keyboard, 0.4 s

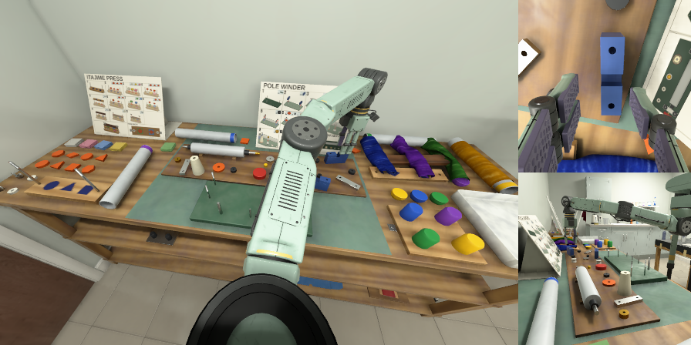R 347 427 583, 0 100 0, -7 0 100, 46. Base. Head 2 45. Camera 530, 0 71 71, 100 0 0

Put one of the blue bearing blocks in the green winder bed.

> a4 f8 w6
